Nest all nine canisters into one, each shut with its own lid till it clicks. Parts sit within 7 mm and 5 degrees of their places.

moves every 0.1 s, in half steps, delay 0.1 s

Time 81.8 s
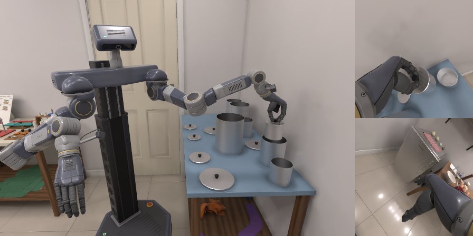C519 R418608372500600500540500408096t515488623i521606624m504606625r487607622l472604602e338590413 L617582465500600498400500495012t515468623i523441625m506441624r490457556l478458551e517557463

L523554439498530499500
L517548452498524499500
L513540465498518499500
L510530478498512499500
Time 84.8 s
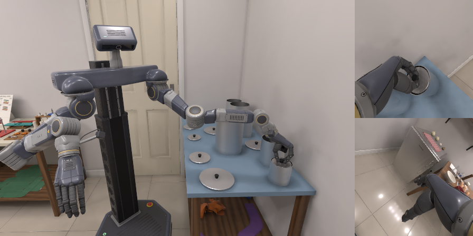C519 R418608372500600500540500408096t515488623i521606624m504606625r487607622l472604602e338591413 L620626447501600498402501520011t515467624i524441625m506441624r490457556l478458551e517575468

L499514502
L499508502
hold
hold
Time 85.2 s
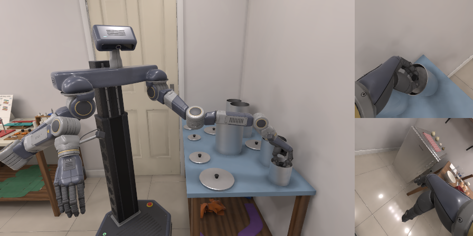C519 R418608372500600500540500408096t515488623i521606624m504606625r487607622l472604602e338590413 L620630447501600498402502520011t514467624i523441625m506440625r490457556l478458551e518576469

hold
L497510501502500501500t501492498i499504499m500504499
L497510501504500501500t501500500i500501500m500501500
L496510502504500501500t500502500i500498500m500499500
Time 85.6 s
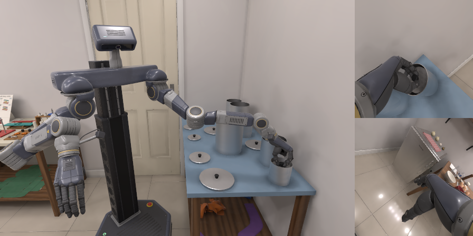C519 R418608372500600500540500408096t515488623i521606624m504606625r487607622l472604602e338590413 L620630447501600499402501519012t514467624i523441625m506440625r490457556l478458551e518576469

Lt500503500i500497500m500497500
L497508501t500504500i500496500m500496500
L497506501t500508501i500491500m500492500r500501502l500501501
L497500501t501510501i500490500m500491500r500503503l500500503
